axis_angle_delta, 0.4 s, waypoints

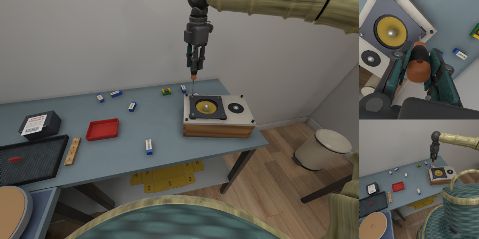R 736 -27 293, -1 0 -100, 88 48 -1, 31. Base. Head 3 46. Camera 131 4 568, 69 4 -72, 6 -100 0

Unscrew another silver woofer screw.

position: 0.1 0.0 -0.3; rotation: 0.01 0.00 1.00 49.7; gripper: 2.1
base: 0.0 0.0 0.0
